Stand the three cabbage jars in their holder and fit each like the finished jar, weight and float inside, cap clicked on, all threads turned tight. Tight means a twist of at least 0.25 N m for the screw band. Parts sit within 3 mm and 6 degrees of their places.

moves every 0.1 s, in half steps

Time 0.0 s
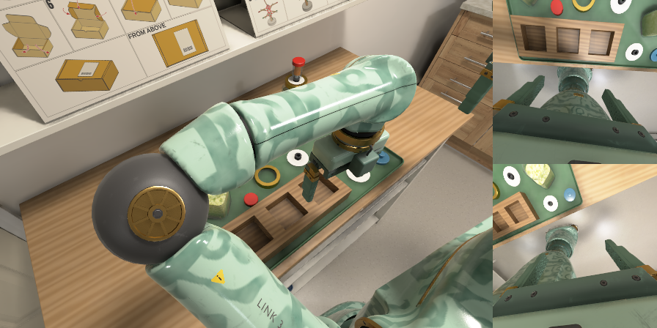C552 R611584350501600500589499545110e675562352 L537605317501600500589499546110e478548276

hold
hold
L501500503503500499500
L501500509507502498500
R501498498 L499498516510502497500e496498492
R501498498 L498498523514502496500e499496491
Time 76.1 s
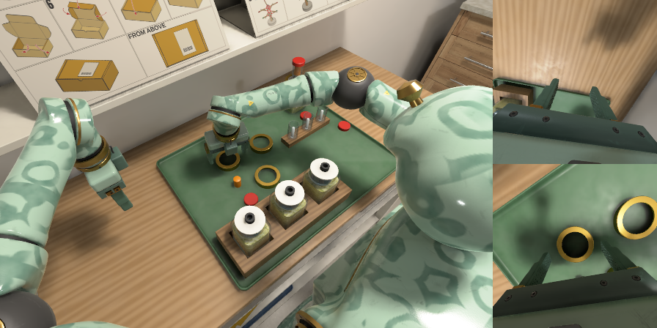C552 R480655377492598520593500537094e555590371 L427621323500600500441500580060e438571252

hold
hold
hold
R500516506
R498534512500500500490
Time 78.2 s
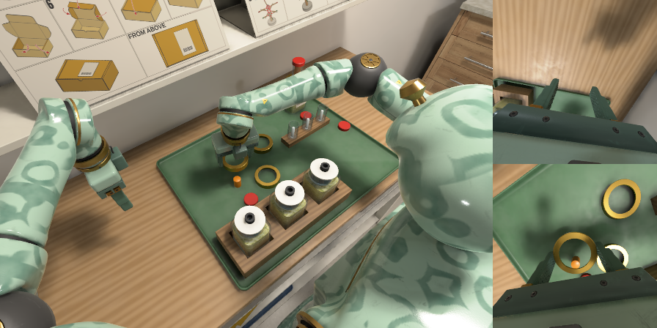C552 R487645365491597521593500537076e561582374 L427621323500600500441500580060e438571252

R531436422
R526438418
R521444410
R516450406
R514454405e478474467
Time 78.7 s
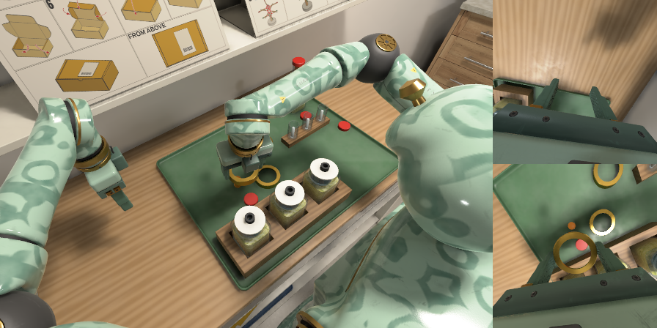C552 R493629343492597521593500536076e559571369 L427621323500600500441500580060e438571252

R516458404
R517470402
R514482403
R510500417
R507514437
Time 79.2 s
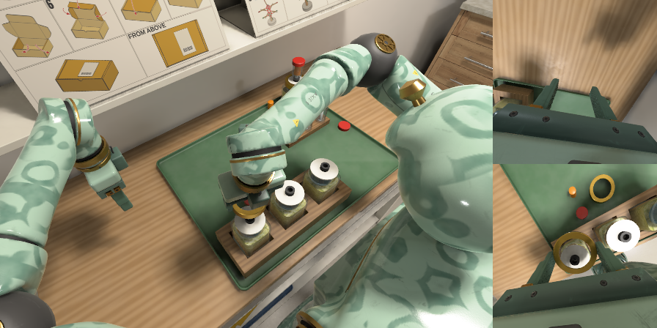C552 R496623320492597521593500536076e552566358 L427621322500600500441500580060e438571252

R504514465
R501506485
hold
hold
hold
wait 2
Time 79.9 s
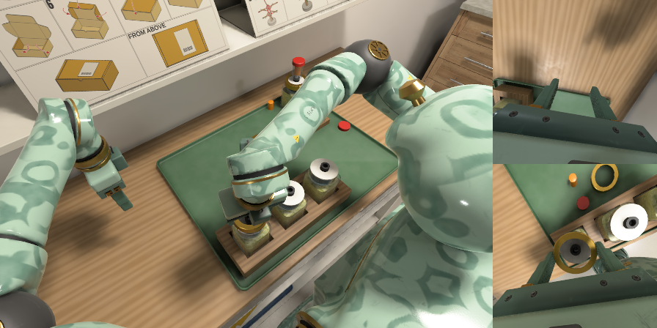C552 R496625313492598521593500536076e549567355 L426621323500600500441500580060e438571252

R500514500
R500528500
R500532500
R502528501
R502518501
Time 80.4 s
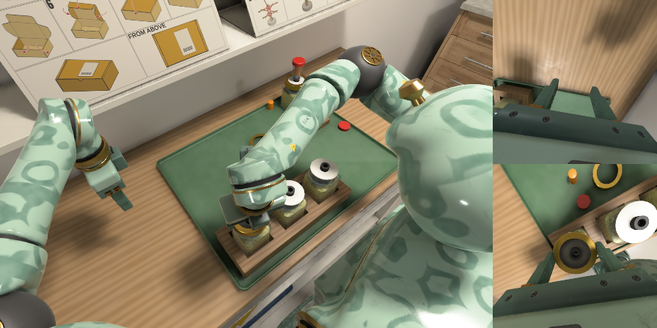C552 R496630313492598521593500536076e548570356 L426621323500600500441500580060e438571252

hold
hold
hold
R503510499497500501513
hold
